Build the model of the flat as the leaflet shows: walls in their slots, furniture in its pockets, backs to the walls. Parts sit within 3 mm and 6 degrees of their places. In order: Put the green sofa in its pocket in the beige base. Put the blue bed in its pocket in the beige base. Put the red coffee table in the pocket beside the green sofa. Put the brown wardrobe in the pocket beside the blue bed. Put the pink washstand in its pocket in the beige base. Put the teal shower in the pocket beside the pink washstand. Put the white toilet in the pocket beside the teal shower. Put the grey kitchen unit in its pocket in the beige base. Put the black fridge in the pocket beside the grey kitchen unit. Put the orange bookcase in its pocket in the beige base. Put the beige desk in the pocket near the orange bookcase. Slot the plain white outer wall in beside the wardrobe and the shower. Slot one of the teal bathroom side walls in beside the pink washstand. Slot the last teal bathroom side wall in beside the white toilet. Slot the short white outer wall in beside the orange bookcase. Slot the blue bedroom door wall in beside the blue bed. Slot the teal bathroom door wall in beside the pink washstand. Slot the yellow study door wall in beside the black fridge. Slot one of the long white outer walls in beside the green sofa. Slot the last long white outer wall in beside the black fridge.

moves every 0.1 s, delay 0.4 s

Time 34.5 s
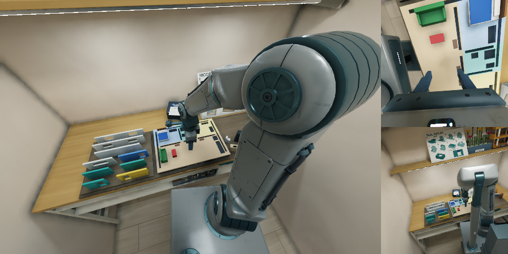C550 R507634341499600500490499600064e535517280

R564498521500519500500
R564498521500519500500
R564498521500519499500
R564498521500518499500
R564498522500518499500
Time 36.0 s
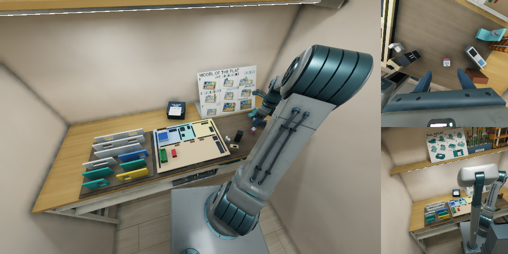C550 R604630374499600500578500563064e567531308

R514510504
R505506501
hold
R500501500
hold
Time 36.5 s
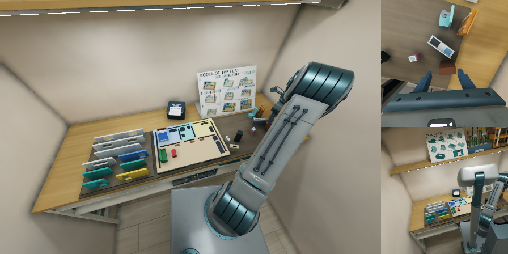C550 R625634381499600501584500555064e577541316

hold
R500511500
R500521500
R500525500
R500519500
R499511499
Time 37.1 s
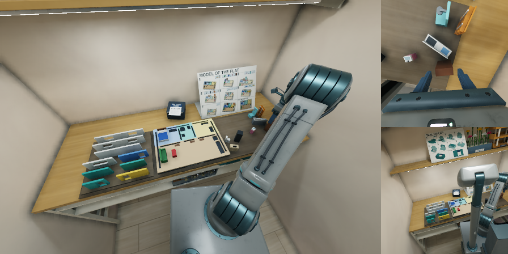C550 R626635381500600501584500555064e578542317

hold
hold
hold
hold
R500499500500500500475
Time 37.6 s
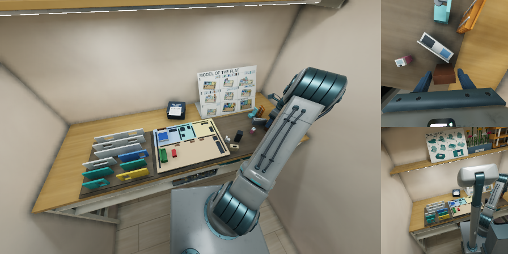C550 R626645381500600501584500555064e579544319

hold
hold
hold
R500498500
R500489500
R499476500
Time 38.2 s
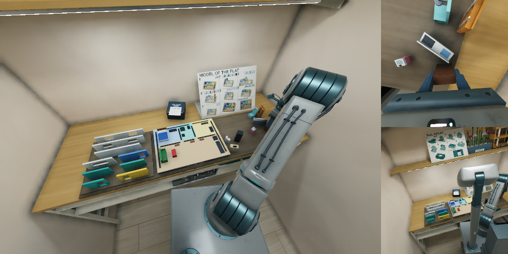C550 R626644381500600501584500555047e579544319

R493460500
R483451500
R463458499500501500500
R444474497500502501500
R433489497500503501500
R431498497500504500500
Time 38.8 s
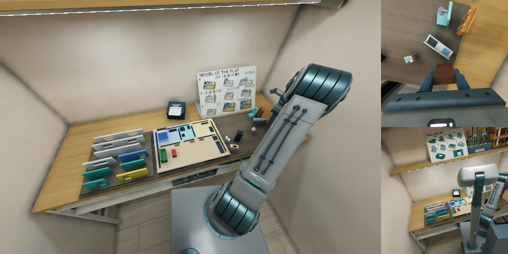C550 R623630381500600501584500555047e575539315

R431503497499504500500
R431504497499505500500
R431504497500505501500
R431504497500505501500
R432504497500504501500
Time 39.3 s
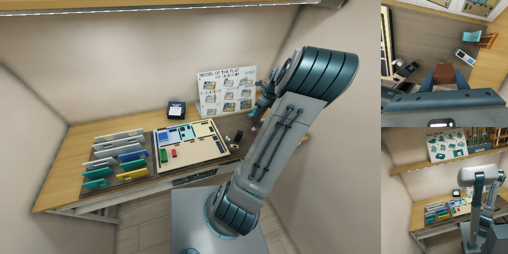C550 R592624379500600501587500550047e558528307

R432504497500504500500
R431504497500505500500
R431504497500505500500
R431504498500505501500
R432504497500505501500
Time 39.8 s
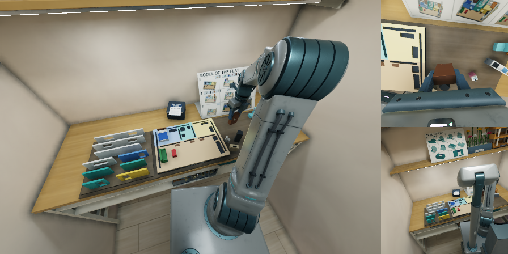C550 R557626378500600501590500543047e546524302

R431504497500505500500
R431504497500504500500
R431504497500504501500
R432505497500504501500
R433506497500504500500e480509515
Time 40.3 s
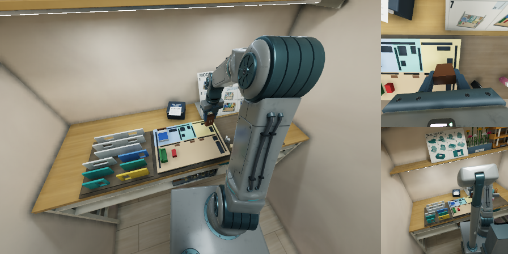C550 R522629376500600501594500535047e536523302

R435507497500504500500
R444508498
R455510498
R472512499
R486512499
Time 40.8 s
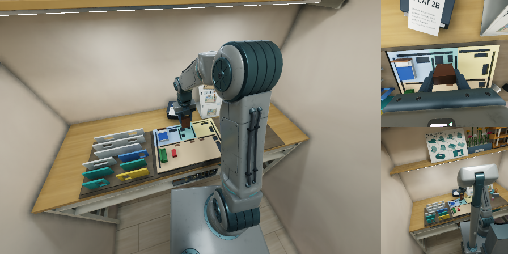C550 R488631374500600500596500528047e525527309

R496507500
hold
hold
hold
hold
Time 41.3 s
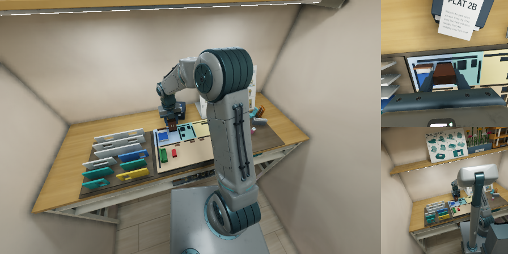C550 R474636373499600500596500527047e519531313

R500501500
R500503500
R500504500
R500505500
R500505500
R501506500
R501506500
R500506500
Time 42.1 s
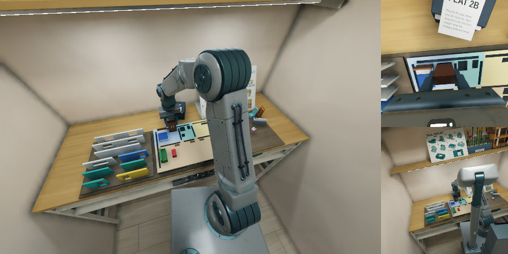C550 R474638373499600500596501527047e518531314

R500505500
R500503500
hold
hold
R500500500
